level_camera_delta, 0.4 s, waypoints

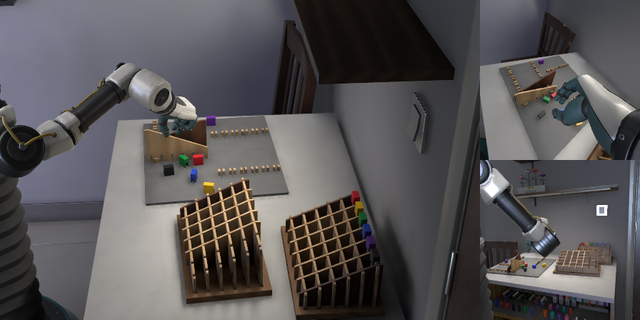R -179 913 1612, -21 94 26, 74 -2 68, 16, tips 15 31 124, 23 62 125, 7 62 125, -10 40 66, -21 39 59. Base. Camera 1067, -1 53 85, 100 1 0

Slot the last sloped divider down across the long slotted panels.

R474499555505436504501t501499500i500500501m500500500r500500500l500500500 B500500500
